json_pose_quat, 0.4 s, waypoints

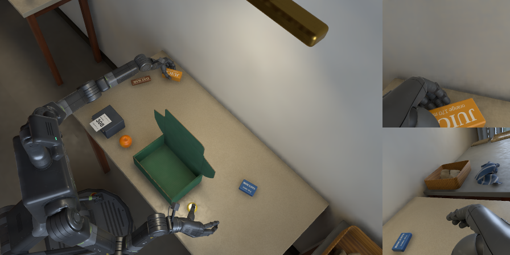R 540 -339 170, 71 42 -57, 50 -86 0, 96, tips 15 -12 123, 21 106 124, 4 106 125, -13 107 122, -28 104 102. L 704 499 30, 45 -35 -82, -61 -79 0, 54, tips 15 -11 124, 21 -78 125, 4 -80 125, -12 -81 122, -28 -90 109. Base. Camera 270 -662 1568, 23 45 -86, 93 -37 6
{"right": {"position": [0.540, -0.339, 0.170], "rotation": [0.123, -0.857, -0.231, -0.445], "gripper": 0.096, "thumb": [0.015, -0.012, 0.123], "index": [0.021, 0.106, 0.124], "middle": [0.004, 0.106, 0.125], "ring": [-0.013, 0.107, 0.122], "little": [-0.028, 0.104, 0.102]}, "left": {"position": [0.704, 0.499, 0.030], "rotation": [0.097, 0.904, -0.306, 0.284], "gripper": 0.054, "thumb": [0.015, -0.011, 0.124], "index": [0.021, -0.078, 0.125], "middle": [0.004, -0.080, 0.125], "ring": [-0.012, -0.081, 0.122], "little": [-0.028, -0.090, 0.109]}, "base": [0.000, 0.000, 0.000]}

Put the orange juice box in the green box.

{"left": {"position": [0.704, 0.499, 0.028], "rotation": [0.097, 0.904, -0.305, 0.285], "gripper": 0.046, "thumb": [0.015, -0.011, 0.125], "index": [0.021, -0.073, 0.125], "middle": [0.004, -0.072, 0.125], "ring": [-0.012, -0.072, 0.122], "little": [-0.028, -0.091, 0.109]}}
